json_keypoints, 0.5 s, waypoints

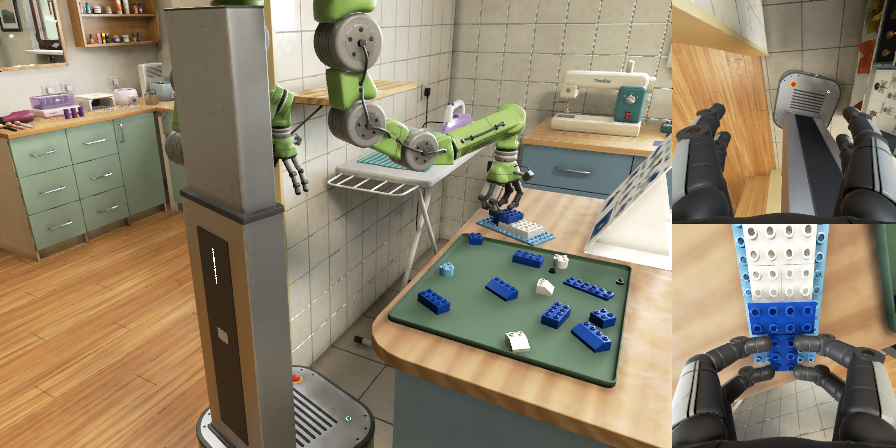R 540 -334 42, 2 0 -100, -99 17 -2, 20, tips 18 -19 129, 18 17 129, -18 18 129, -18 -18 129. L 189 201 78, 0 0 -100, 18 -98 0, 126, tips 18 74 147, 18 -74 147, -18 -74 147, -18 74 147. Base. Camera -705 -986 549, 63 68 -38, 73 -69 -1
{"right": {"points": [537.8, -333.4, 161.6, 559.4, -337.2, 42.0, 519.9, -330.5, 41.3], "thumb": [18.1, -18.8, 129.1], "index": [18.4, 17.3, 128.6], "middle": [-18.4, 17.6, 129.1], "ring": [-18.4, -18.3, 129.5]}, "left": {"points": [188.7, 201.0, 198.2, 202.1, 129.4, 78.1, 176.4, 273.3, 78.3], "thumb": [18.4, 74.0, 146.6], "index": [18.4, -74.1, 146.5], "middle": [-18.4, -74.1, 146.5], "ring": [-18.4, 74.1, 146.5]}, "base": [0.0, 0.0, 0.000]}

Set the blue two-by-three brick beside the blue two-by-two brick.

{"right": {"points": [539.8, -334.5, 163.7, 560.8, -338.0, 43.6, 517.9, -330.8, 43.8], "thumb": [18.1, -21.1, 129.3], "index": [18.4, 19.1, 129.2], "middle": [-18.4, 19.5, 129.7], "ring": [-18.4, -20.3, 129.9]}, "left": {"points": [193.4, 199.1, 197.9, 206.4, 127.7, 77.6, 180.7, 271.5, 78.2]}, "base": [0.1, 0.0, 0.000]}
